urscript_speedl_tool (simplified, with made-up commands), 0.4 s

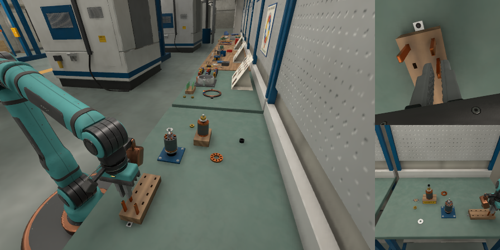R -215 469 351, 0 100 0, -97 0 23, 12. Camera 555, -2 52 85, 100 3 0

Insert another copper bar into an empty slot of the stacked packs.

speedl(in_tool([0.000, -0.001, 0.000, 0.00, 0.00, 0.00]), a=5)
rq_move(228)
